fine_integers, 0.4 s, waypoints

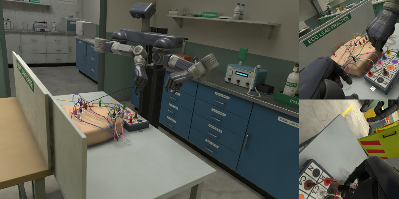R 402 303 203, 36 -12 -92, 32 95 0, 1, tips 15 35 124, 17 57 126, 7 45 63, -10 43 56, -22 42 51. L 384 515 259, -1 -33 -95, -75 63 -21, 11, tips 15 -28 125, 15 -65 126, 7 -43 74, -10 -41 66, -21 -39 60. Base. Camera 1340 1132 590, -75 -58 -33, -64 76 10
40197,30267,20291,4394,27169,-929,61,1514,3533,12370,1659,5698,12552,657,4490,6256,-1012,4344,5555,-2202,4208,5101,38374,51470,25869,12122,-27019,4444,1083,1484,-2844,12460,1500,-6522,12557,657,-4333,7393,-986,-4074,6617,-2107,-3919,5954,0,0,0

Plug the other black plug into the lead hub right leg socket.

40803,35501,13910,6036,23100,-2414,46,1944,5941,11363,2038,3336,11445,653,4486,6325,-1042,4287,5563,-2162,4211,5116,38341,51492,25886,12116,-27015,4473,1121,1507,-2897,12459,1479,-6494,12566,651,-4334,7404,-988,-4076,6572,-2167,-3891,5964,-2,8,-3
